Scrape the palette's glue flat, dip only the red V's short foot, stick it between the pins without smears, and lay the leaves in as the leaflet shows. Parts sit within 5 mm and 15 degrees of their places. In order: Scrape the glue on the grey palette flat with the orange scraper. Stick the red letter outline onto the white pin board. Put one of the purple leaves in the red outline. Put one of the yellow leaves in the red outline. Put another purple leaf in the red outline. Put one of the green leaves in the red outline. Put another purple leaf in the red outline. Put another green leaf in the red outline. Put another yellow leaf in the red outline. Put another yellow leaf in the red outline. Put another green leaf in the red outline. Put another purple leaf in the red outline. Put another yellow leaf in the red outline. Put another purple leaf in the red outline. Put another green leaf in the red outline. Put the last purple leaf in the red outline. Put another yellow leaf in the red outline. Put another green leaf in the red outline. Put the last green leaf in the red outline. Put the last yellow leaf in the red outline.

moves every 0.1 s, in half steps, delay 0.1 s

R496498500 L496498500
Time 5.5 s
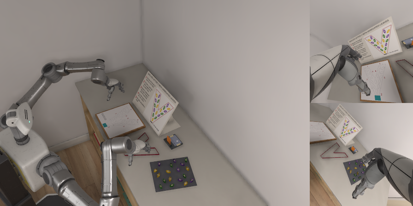C543 R482808472500600500564500576104t509490633i525612635m507613635r489613631e450810383 L441808593500600500436500424104t509510633i525388635m506387635r489387631e342770601

hold
Rr500489501
Rr499455493
Ri501500500r499437468
Rr500446443
Rr501474449
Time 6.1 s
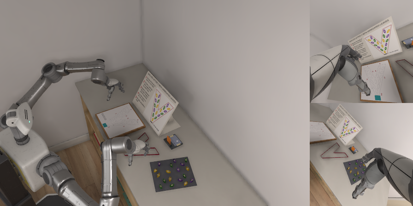C543 R482808472500600500564500576104t509490633i525612635m507613635r488557613e450810383 L441808593500600500436500423104t509510633i525388635m506387635r489387631e342770601

hold
Rr501500492
Rr500500498
R498494500 L496494500
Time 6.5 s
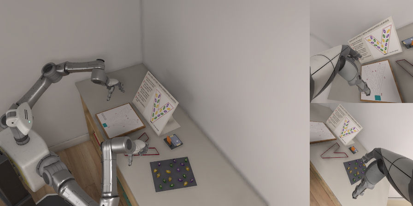C543 R482808472500600500564500576104t509490633i526612635m507613635r489543572e450810383 L441808593500600500436500424104t509510633i525388635m506387635r489387631e342770601

R496484500r500500499e500486500 L496486500e504490498
R496472500e500472500 L496472500e504476498
R496458498e500460500 L496458498e504464498
R496448498e502454502 L496450498e506458496
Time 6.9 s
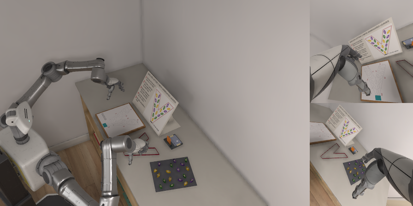C543 R483805472500600500564500576104t509490633i526612635m507613635r489543571e451805383 L441804593500600500436500423104t509510633i525388635m506387635r489387631e342765601

R496446500e502450502 L498446500e506456496
R496448500e502450502 L498448500e504456496
R498456500e500456500 L496456500e504460498
R498458500e500458500 L496460500e504462500
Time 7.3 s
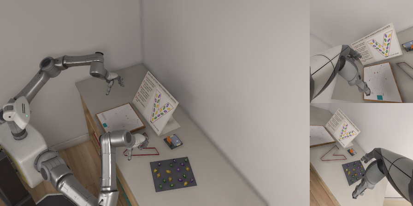C543 R482794472500600500564500577104t509490633i526612635m507613635r489543571e451795384 L441793593500600500436500423104t509510633i525388635m506387635r489387631e342756600

R496456500e500456500 L496458500e504460500
R496452500e500452500 L496452500e504456498
R496452500e500454500 L496452500e504458498
R496454500e500454500 L496454500e504458498
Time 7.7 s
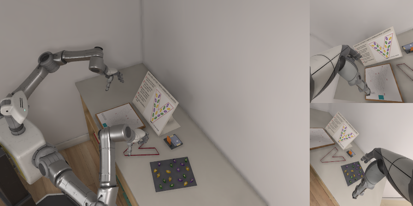C543 R483785472500600500564500576104t509490633i526612635m507613635r489543571e451786384 L441784593500600500436500423104t509510633i525388635m506387635r489387631e342747600

R496454500e500454500 L496456498e504458498
R496454500e500456500 L496456500e504458498
R496454498e500456500 L496454500e504460498
R496458498e500458500 L496458500e506462498
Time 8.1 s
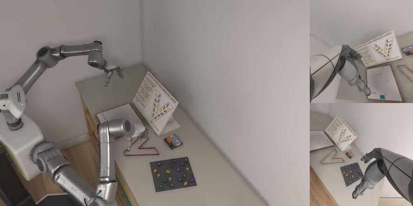C543 R483776472500600500564500576104t509490633i526612635m507613635r489543571e451777384 L441775593500600500436500424104t509510633i525388635m506387635r489387631e342737600

R496462500e500460500 L496462498e506464500
R496468500e498464498 L498468500e506466502
R496480500e498476498 L498480500e504478500
L496492500
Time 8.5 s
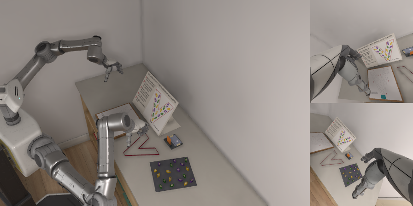C543 R482769472500600500564500576104t509490633i526612635m507613635r489543571e450770383 L441768593500600500436500424104t509510633i525388635m506387635r489387631e342730601

hold
hold
hold
hold
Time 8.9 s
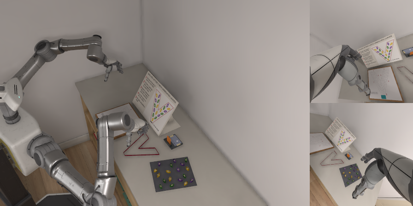C543 R483769472500600500564500576104t509490633i526612635m507613635r489543571e450770383 L441768593500600500436500424104t509510633i525388635m506387635r489387631e342730601

B501501503
B504504514
B509508530
B514512545
B518516558
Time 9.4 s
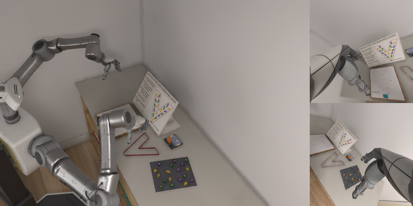C543 R482769483500600501560500580104t509490633i526612635m507613635r489543571e457770398 L434767602500600501440500420104t509510633i525388635m506387635r489387631e332730607

B520519567
B521521572
B521520571
B519519566
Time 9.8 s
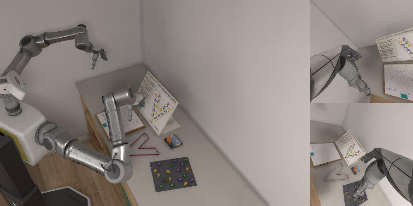C543 R476769528500600500543500590104t509490633i526612635m507613635r489543571e468770438 L405768634500600500457500410104t509510633i525388635m506387635r489387631e304730617

B517516557
B513512545
B509507529
hold
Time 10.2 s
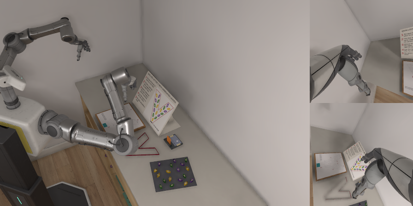C543 R465768559500600499529501596104t509490633i526612635m507613635r489543571e471770465 L379768654500600500471500404104t509510633i525388635m506387635r489387631e284730621

hold
hold
hold
hold
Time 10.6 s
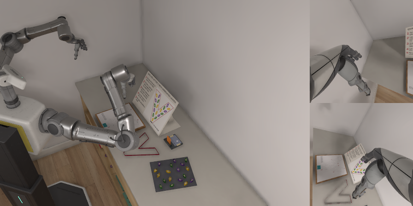C543 R465769559500600500528500596104t509490633i526612635m507613635r489543571e471770466 L378767653500600500472500404104t509510633i525388635m506387635r489387631e284730621

R496500504t500502501i500499500 L494500504
R510516500498496510500t501506501i500496501m500496500
R530536495496492520500t501509501i500493501m500493500
R550560493491492528500t502510500i500490500m500490500
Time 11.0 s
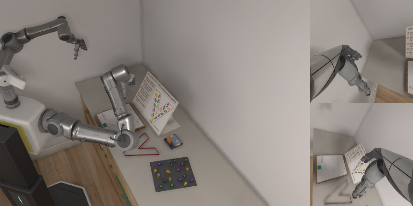C543 R466771560495600499526503596101t509493634i526610636m507611635r489543571e471773465 L378768654500600500472500404104t509510633i525388635m506387635r489387631e284730621

R562578495491492532500t501507500i500489500m500489500
R566588497491496530500i500491499m500489500
R566590497492500524500t500502499i500491500m500489500
R564590495494504518500t501506500i500490500m500489500
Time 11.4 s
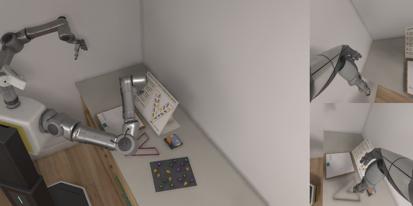C543 R479788559474596491520515597079t511502634i526596635m506597635r489543571e471778464 L378768654500600500472500404104t509510633i525388635m506387635r489387631e284730621

R564590493496508514500t501509500i500489500m500489500e498522498 L494498498
R564590493498514510500t502510500i500489500m500489500e498520498
R566590493500518504500t502509500i500489500m500489500e498520498
R564590495500520498500t502510500i500493500m500490500e496530498
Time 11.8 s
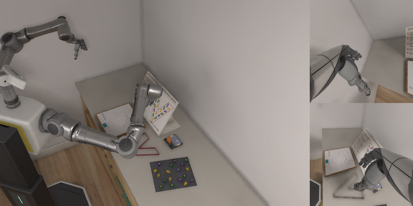C543 R492807559462592490524520595055t512511634i526583636m506583635r489543571e470783464 L378768654500600500472500404104t509510633i525388635m506387635r489387631e284730621

R562592495500522496500t502510500i500495500m500495500e498534504
R562590495502526492500t502510500i500496500m500496500e494536498
R560590493502530488500t500503499i500496499m500497499
R560588493500532482500t501516497i499489498m500490497r500501498
